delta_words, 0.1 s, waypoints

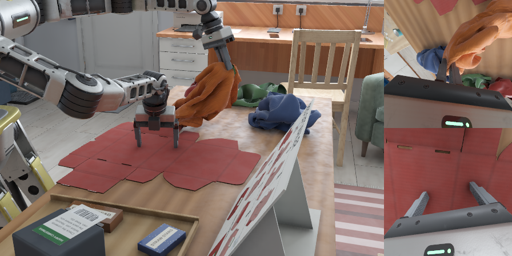R -101 517 1236, 1 97 26, 100 0 -6, 100. L 116 324 1420, 35 93 -11, -54 30 78, 8. Base. Camera 534, 0 35 93, 100 -1 0

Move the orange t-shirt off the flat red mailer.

R down 6 tipaway 0 open 1 L right 20 down 30 near 10 tipaway 0 close 1 B500500500
